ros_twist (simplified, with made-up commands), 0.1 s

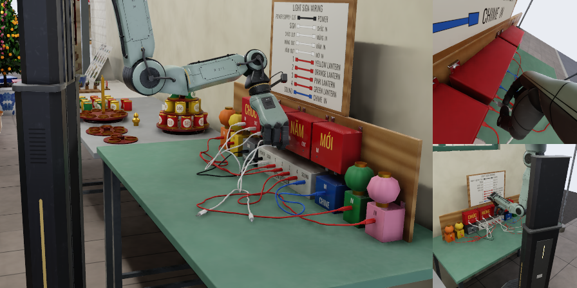R 517 109 127, 7 20 -98, 31 -93 -17, 0, tips 23 44 129, 26 66 131, 8 55 75, -14 52 67. Base. Camera 313 -1598 546, 1 97 -23, 100 -1 2

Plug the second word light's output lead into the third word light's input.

twist: {linear: {x: 0.014, y: 0.008, z: 0.005}, angular: {x: -0.04, y: 0.09, z: -0.03}}
gripper: {position: 0.000}
thumb: {thumb_x: 0.000, thumb_y: 0.000, thumb_z: 0.000}
index: {index_x: 0.000, index_y: 0.000, index_z: 0.000}
middle: {middle_x: 0.000, middle_y: 0.000, middle_z: 0.000}
ring: {ring_x: 0.000, ring_y: 0.000, ring_z: 0.000}
cmd_vel: {linear: {x: 0.000, y: 0.000}, angular: {z: 0.00}}
